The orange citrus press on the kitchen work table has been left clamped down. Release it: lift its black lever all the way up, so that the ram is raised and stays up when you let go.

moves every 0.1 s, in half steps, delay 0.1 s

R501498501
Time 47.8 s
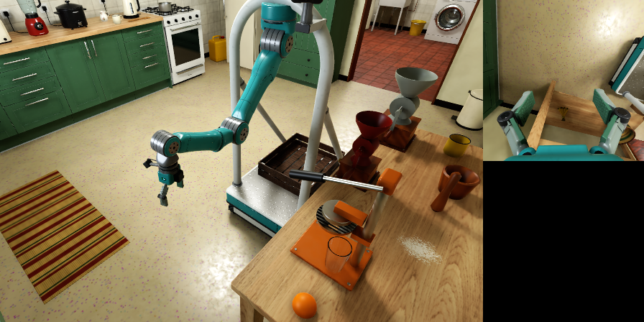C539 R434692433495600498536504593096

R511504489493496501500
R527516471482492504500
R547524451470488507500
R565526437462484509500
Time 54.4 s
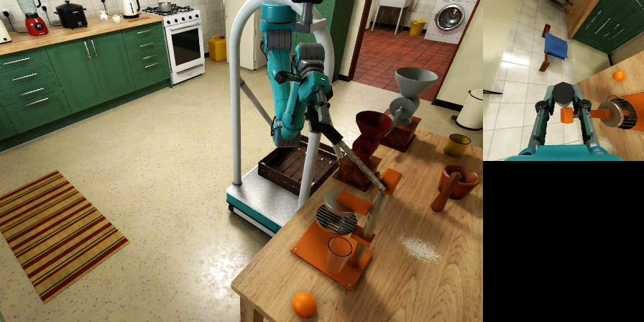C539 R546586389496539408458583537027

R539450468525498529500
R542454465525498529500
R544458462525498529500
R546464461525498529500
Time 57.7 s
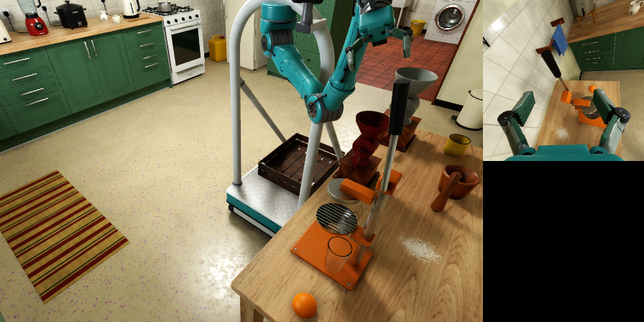C539 R573557401485547413415539535095

R500498506500500500500
hold
R500496503
hold
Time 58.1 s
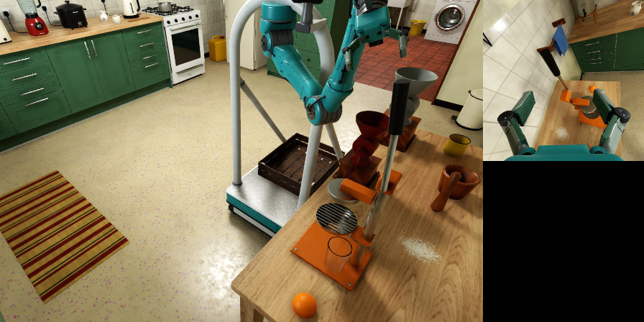C539 R573558403486546412415539534095

hold
hold
hold
hold
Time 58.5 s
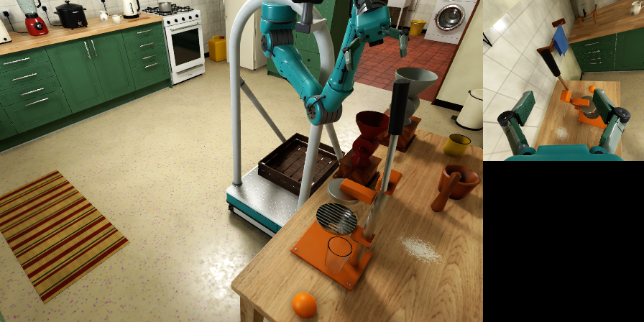C539 R573557403486546412415539535096

hold
hold
hold
hold
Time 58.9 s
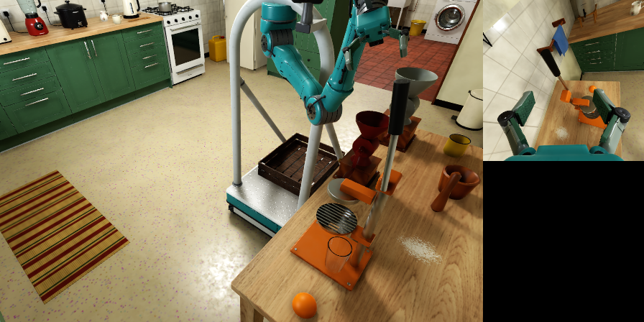C539 R573557403486546412415539535096

done
